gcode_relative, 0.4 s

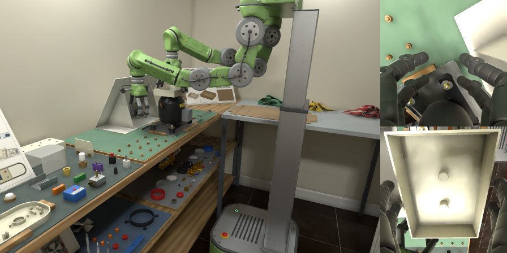R 480 125 1041, 1 -1 -100, -100 0 -1, 126, tips 18 -74 147, 18 74 147, -18 74 147, -18 -74 147. L 565 299 930, 0 -1 -100, 87 -50 0, 40, tips 18 28 146, 18 -28 146, -18 -28 146, -18 28 147. Base. Camera -165 1311 1248, 39 -87 -29, -91 -42 2

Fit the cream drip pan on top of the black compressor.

T1 G91 G1 X-0.4 Y-0.5 Z28.2
T2 G91 G1 X-16.0 Y31.7 Z25.7 A0.0 B0.0 C0.0 S39.6
